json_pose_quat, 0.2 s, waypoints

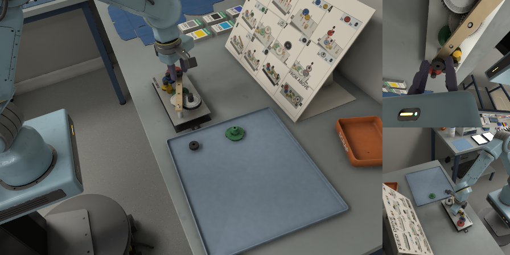R 542 -2 83, 1 0 -100, -87 -49 -1, 34. Base. Camera 396 -674 589, 16 67 -73, 92 -36 -12
{"arm": {"position": [0.542, -0.002, 0.083], "rotation": [0.003, -0.863, 0.505, -0.004], "gripper": 0.034}, "base": [0.000, 0.000, 0.000]}

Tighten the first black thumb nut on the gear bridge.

{"arm": {"position": [0.546, -0.007, 0.083], "rotation": [0.004, -0.957, 0.290, -0.003]}}
